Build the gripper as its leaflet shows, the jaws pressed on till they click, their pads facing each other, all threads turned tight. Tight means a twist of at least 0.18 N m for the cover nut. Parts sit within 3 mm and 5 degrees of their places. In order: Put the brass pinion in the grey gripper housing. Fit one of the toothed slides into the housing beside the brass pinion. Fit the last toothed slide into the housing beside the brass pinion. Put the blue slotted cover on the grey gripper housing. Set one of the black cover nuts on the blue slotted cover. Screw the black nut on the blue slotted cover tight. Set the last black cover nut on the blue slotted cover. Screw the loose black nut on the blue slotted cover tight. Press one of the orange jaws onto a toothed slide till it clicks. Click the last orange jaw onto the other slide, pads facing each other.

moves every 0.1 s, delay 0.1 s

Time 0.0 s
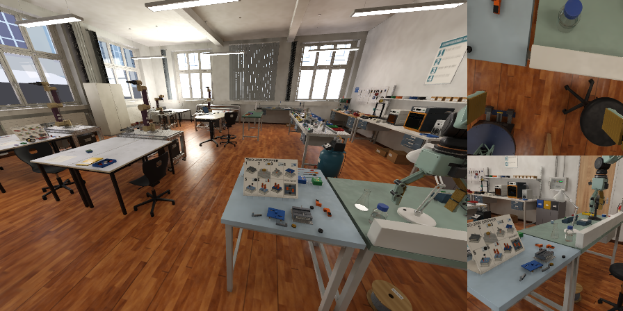C522 R698614377500600500597500477176e624485297

hold
B504500506
B515500521
B527500539
B534499549
B532498546
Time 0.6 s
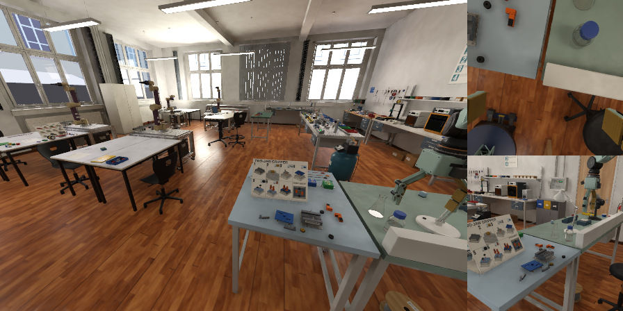C522 R698614377500600501597501477176e625485293

B522498531
hold
hold
hold
hold
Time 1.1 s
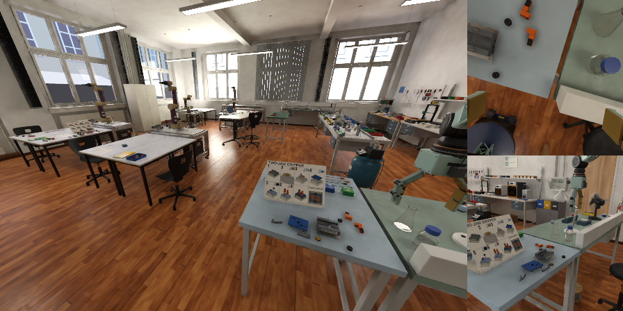C522 R698614377500600499597499477176e623485298

hold
hold
R493497502500502500460
R484497505500505500460
R466508511500510500460
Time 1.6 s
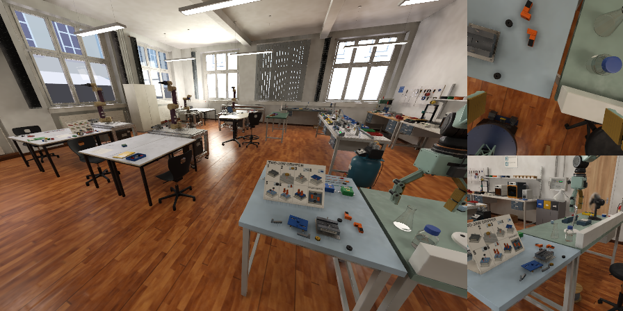C522 R696614377500600500597500475176e623485297

R451525517500514500500
R441539520499516500460
R438543520500517500460
R439545520500518500460
R439546519501518501460
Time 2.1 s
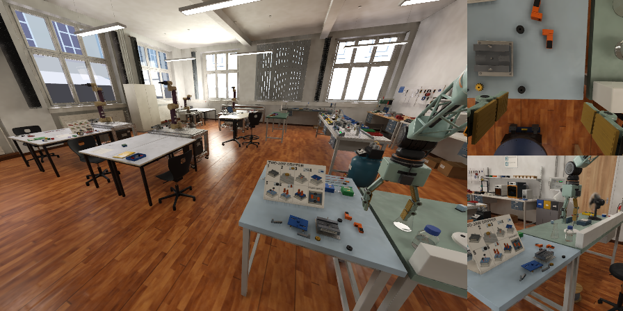C522 R669630386501600499586499449114e612483303

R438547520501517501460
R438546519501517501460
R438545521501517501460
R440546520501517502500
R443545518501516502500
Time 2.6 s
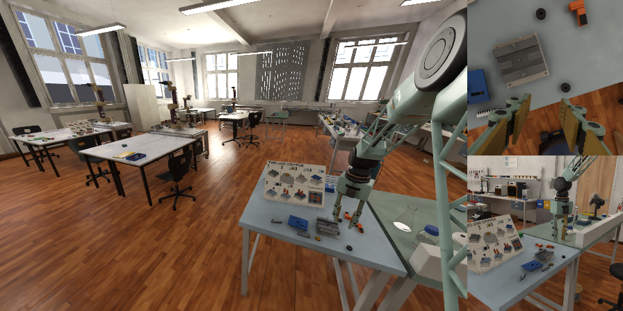C522 R633657398502600499563498422038e598490321

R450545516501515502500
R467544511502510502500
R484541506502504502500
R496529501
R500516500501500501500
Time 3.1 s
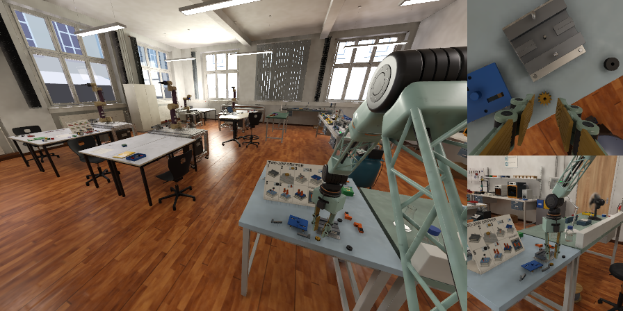C522 R618677403501600499550499414038e593499333

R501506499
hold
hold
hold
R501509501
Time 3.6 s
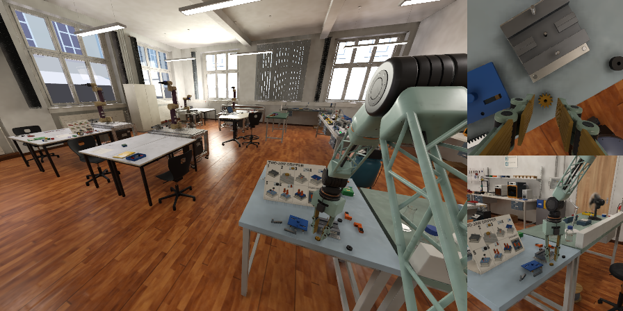C522 R618679403500600500550499414038e594501335

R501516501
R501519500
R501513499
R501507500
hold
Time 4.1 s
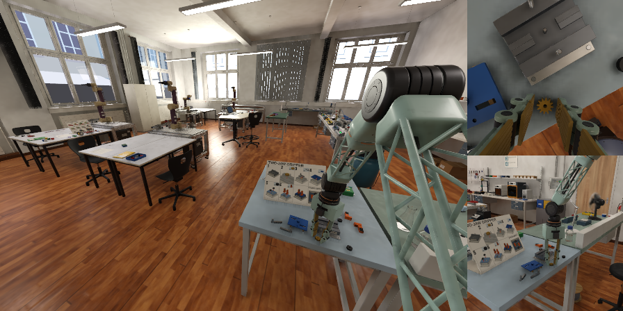C522 R618686403500600499550499414038e596505338

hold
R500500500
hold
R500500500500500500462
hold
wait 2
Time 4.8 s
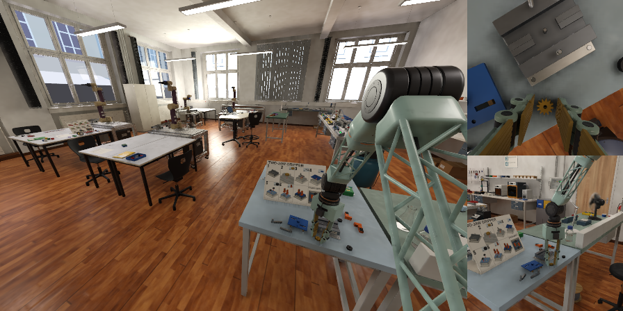C522 R618686403500600500550500414038e596506339

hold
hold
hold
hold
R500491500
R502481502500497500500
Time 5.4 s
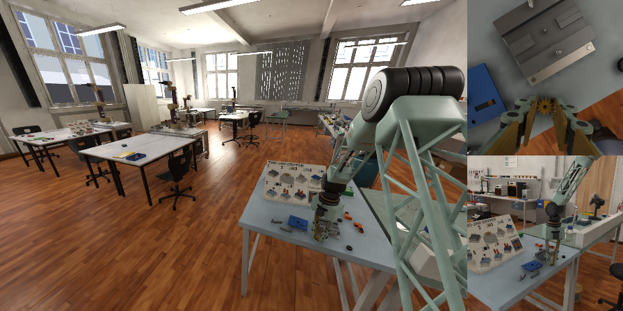C522 R618686403500600500550500414027e596506339

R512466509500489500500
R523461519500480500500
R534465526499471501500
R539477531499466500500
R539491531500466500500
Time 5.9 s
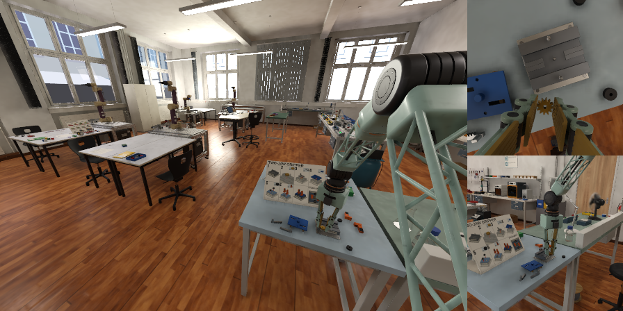C522 R627670410500600500572500430027e598501334

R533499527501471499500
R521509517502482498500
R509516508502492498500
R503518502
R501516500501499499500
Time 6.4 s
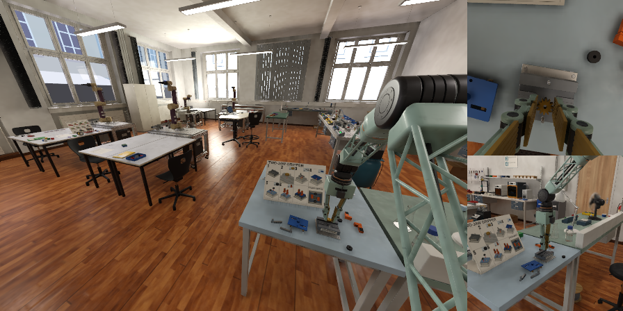C522 R641671421500600499594500466027e605510339

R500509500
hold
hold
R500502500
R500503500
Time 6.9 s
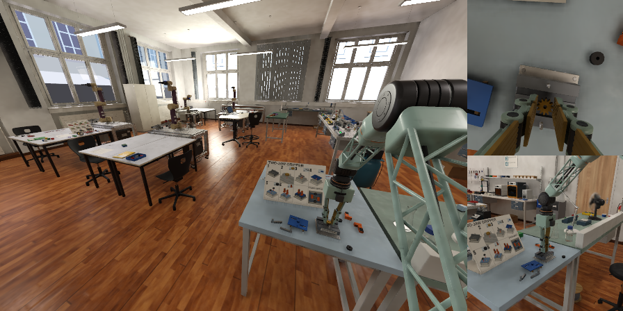C522 R641675421501600500594499467027e605512340

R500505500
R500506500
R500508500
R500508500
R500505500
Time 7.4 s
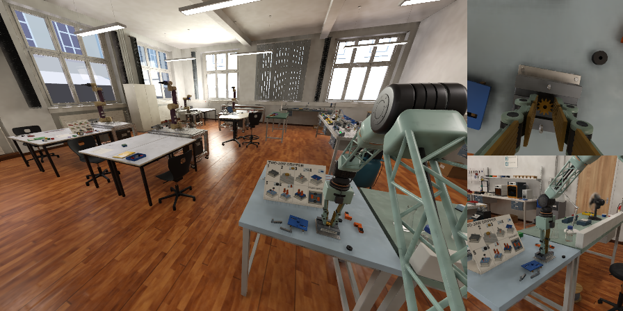C522 R641678421501600499594499467027e606513341

hold
hold
R500502500500500500510
R500502500500500500507
hold
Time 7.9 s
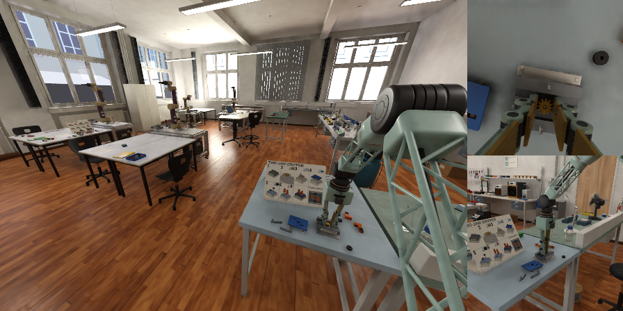C522 R641679421500600500594500467029e606514342

hold
hold
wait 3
R499495500
R498486500500502500500
R493473498500507500500
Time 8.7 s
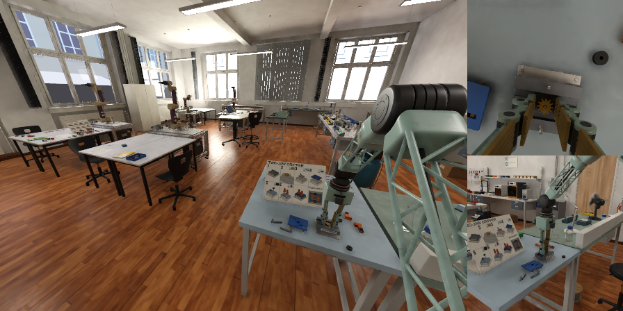C522 R641678421500600500594500467034e606513341

R486467497500514500500
R475475496499523500500
R468488495499529500500
R465498495499532500500
R466499493500533501500
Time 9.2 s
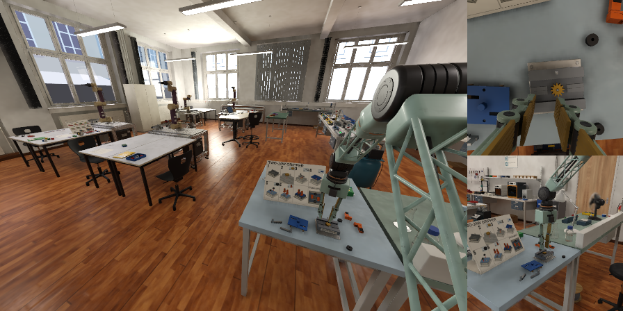C522 R630666419501600500575499434034e597503336

R466500494500533501500
R466500494500533501500
R465500494499533501500
R465500495499534501500
R465500495500533501500
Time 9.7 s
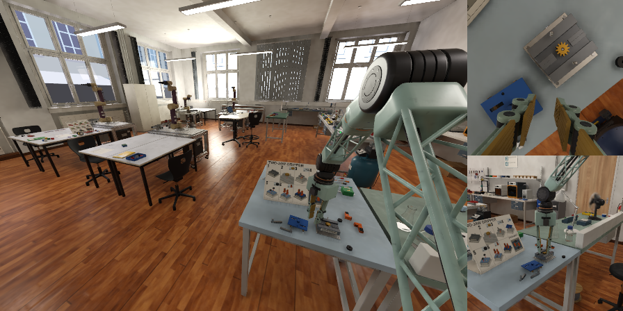C522 R611666416501600500524500403034e586499335

R466500494500533501500
R466500493500532501500
R467501495500531501500
R474505495500525501500
R483509497500517501500
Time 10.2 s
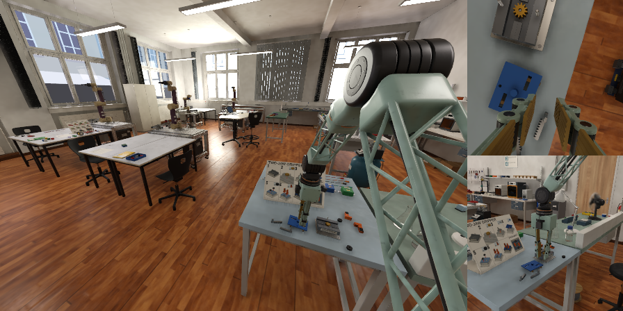C522 R595666413501600500470501405034e578496333

R492520498499509502500
R497527500
R500525500500500501500
R500514500
R500505500
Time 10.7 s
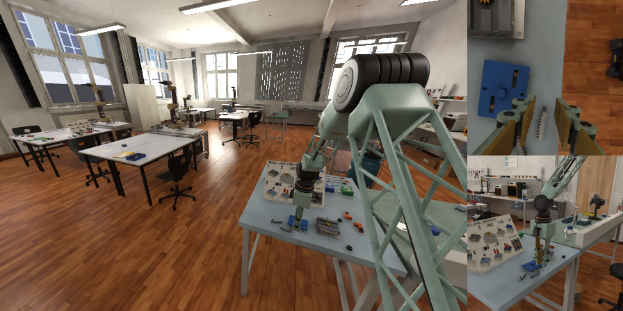C522 R590676412500600499455499411034e576500338

hold
hold
hold
R493494503
R487489505
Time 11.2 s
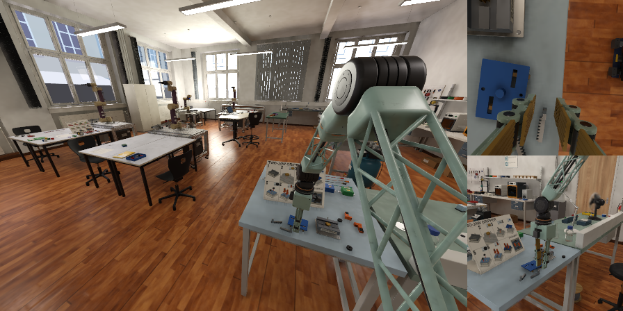C522 R590678412500600500455500411034e576501339

R485491506
R488500505
R493508503
R498510501
R500507500
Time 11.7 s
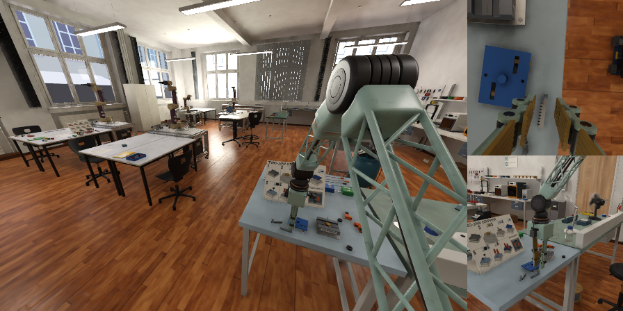C522 R584676415500600500455500411034e573501340

hold
hold
hold
R501508500
R501516500500501500500
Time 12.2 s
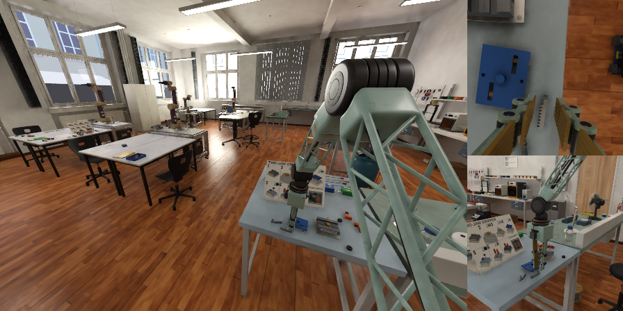C522 R584678415500600500455500411034e573502340

R500518500
R500514500
R500507499
R500503500
hold
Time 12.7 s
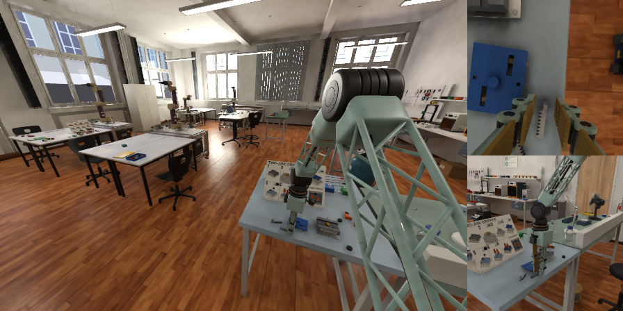C522 R584685414500600500454500411034e574506344

hold
R500500500500500500466
hold
hold
hold
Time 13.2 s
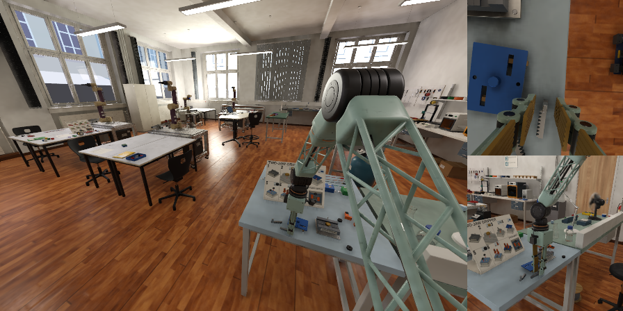C522 R584685414500600500454500411030e574506344

hold
hold
hold
hold
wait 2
R501491500501500500500
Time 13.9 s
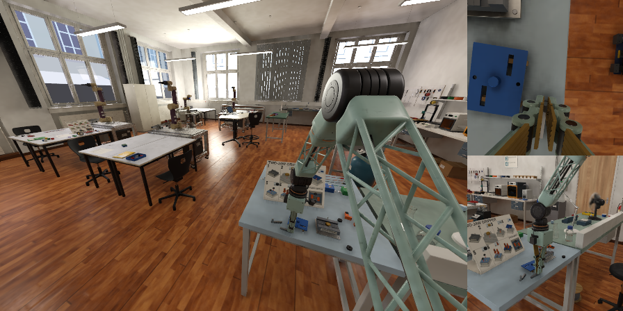C522 R584685414500600500454500411005e574506344

R504481500
R517467500501499500500
R534461500
R551464500498499501500
R561477500495498501500
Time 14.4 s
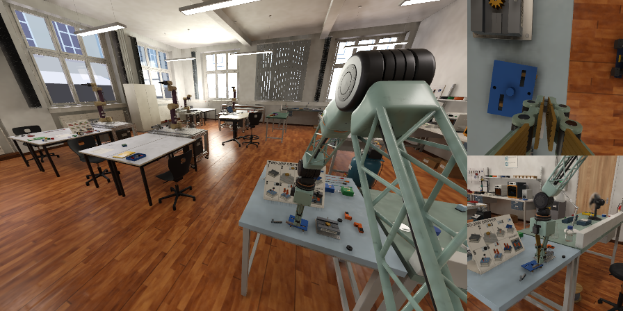C522 R594670415500600502456502410005e577499337

R567491501493497501500
R568498500493497501500
R567501500494497501500
R565502500495497501500
R559502500495497500500
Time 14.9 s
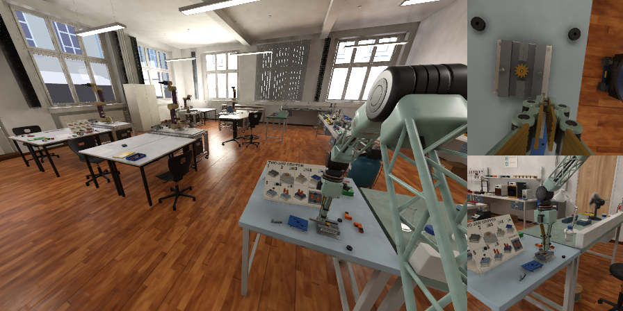C522 R628666415495599491461489409005e598505337

R550503500496498500500
R530509500497499500500
R513516500497499500500
R502518500
R500515500
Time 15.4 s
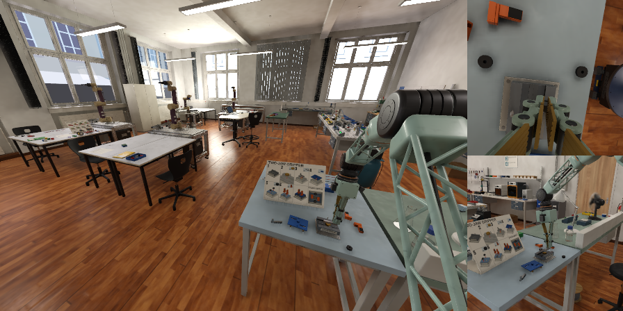C522 R646670415493598484464482409005e612516341

R499508500
R500503500
hold
hold
R500502500
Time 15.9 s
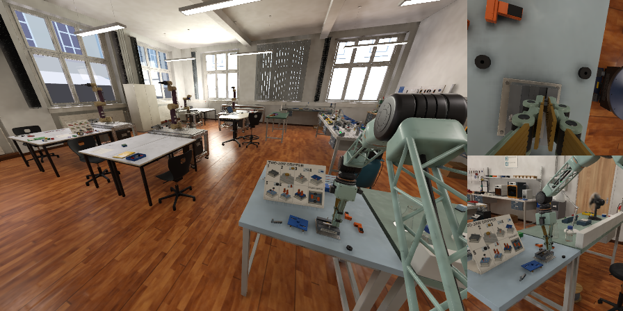C522 R646673414494598484464482409005e611519343

R500504500
R500505501
hold
R501501501501500500500
R501501501503500499500
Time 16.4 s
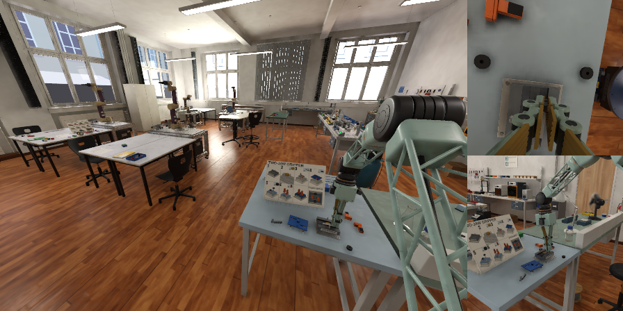C522 R646675415494598484464482409005e612520344

R500502500506500498500
R499501498508500497500
R499499497509500496500
R499500497508500497500
R499501497506500498500
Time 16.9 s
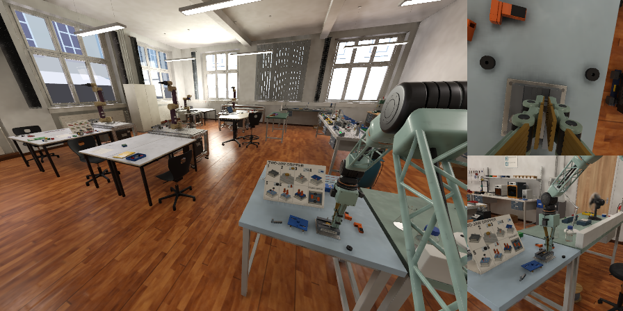C522 R646676414499600496463496407005e610513339

hold
hold
hold
R499501501
R499503500
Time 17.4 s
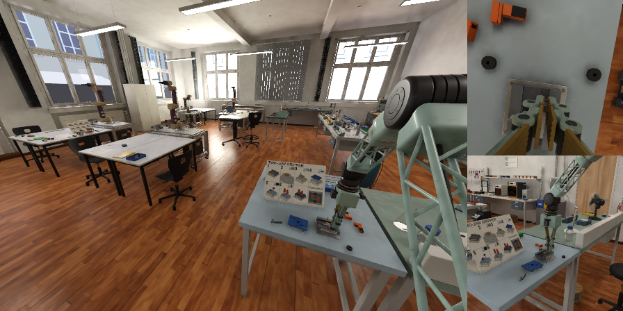C522 R646676414500600500463500407005e609510336

R500504500
R500503500
R500501500
hold
hold
R500501500500500500528
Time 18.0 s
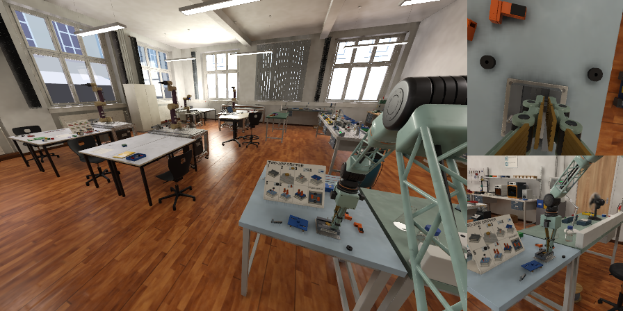C522 R645677414500600500463500407005e609510337

hold
hold
R500500500
hold
hold
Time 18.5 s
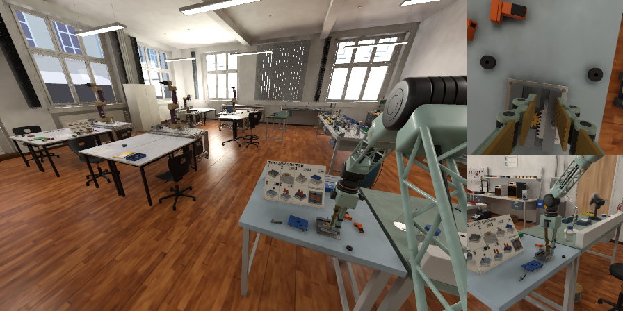C522 R646677414500600500463500407034e609510337

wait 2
R500492500
R498482500500497500500
R490470502500488500500
R480468505500477500500
R470477508499465500500
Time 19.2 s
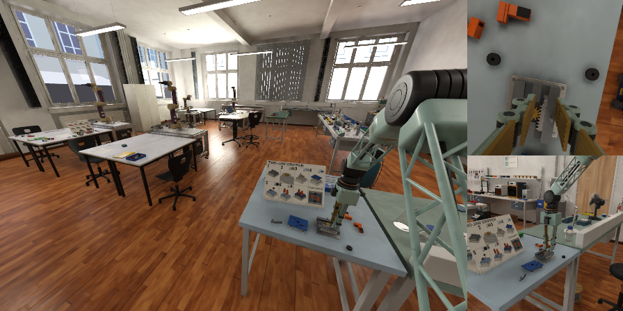C522 R644670414500600500470500405034e607506334

R464491509499457500500
R461500510499454500500
R461500509500454500500
R461499509500454501500
R461500509500454501500
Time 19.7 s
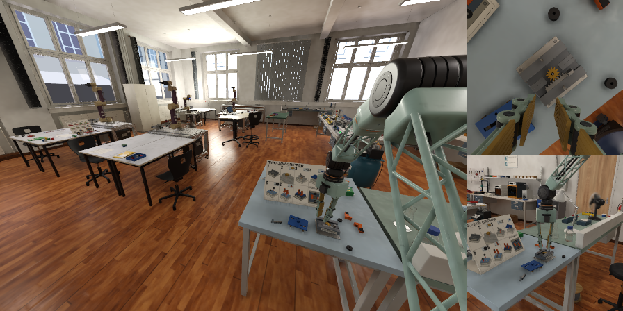C522 R626664419501600500544500410034e595502335

R462501510500454501500
R461500510500454501500
R462500510499454501500
R461500509500454501500
R462501509500454501500
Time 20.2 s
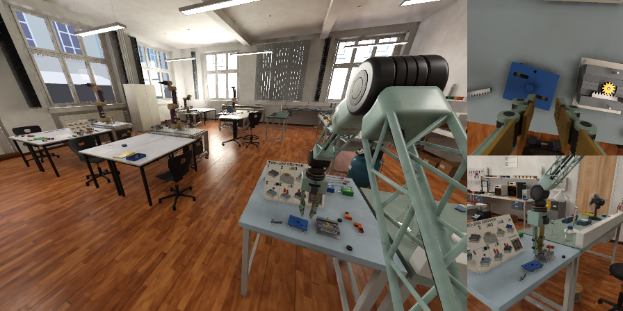C522 R603664424501600500598499482034e581501339

R462500509500454501500
R461500510500454501500
R461500509500455501500
R462500509500454501500
R462500510500454501500
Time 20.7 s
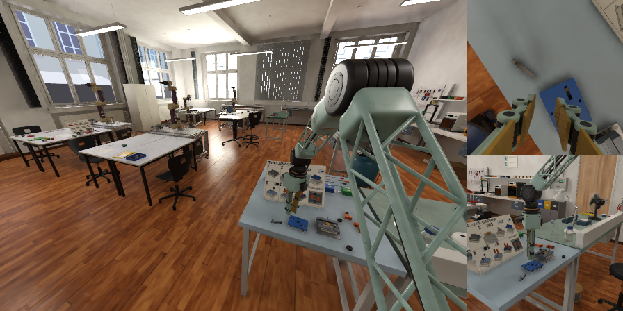C522 R583664429501600500578500562034e569502341

R462500510500454501500
R462501509500456501500
R468505508500462501500
R475511506500470501500
R486523503501483501500
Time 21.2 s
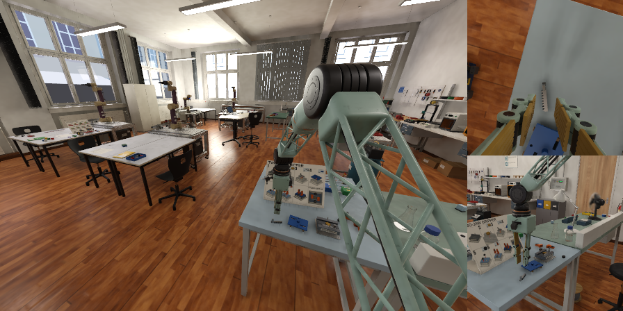C522 R565665433501600499518500598034e561504344

R495532501501494501500
R500528500
R501518500
R500506500501500501500
hold
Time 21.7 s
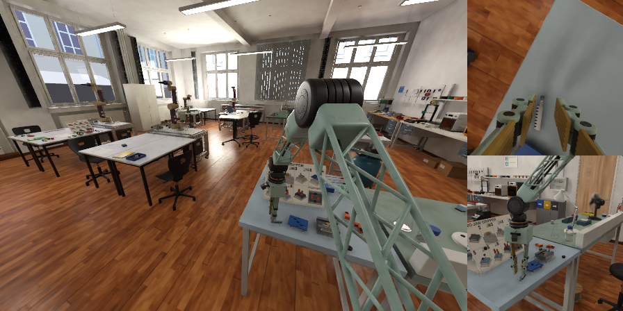C522 R562677434501600499502500600034e559511350

R500500500
hold
R501500499
R501497497
R502496495
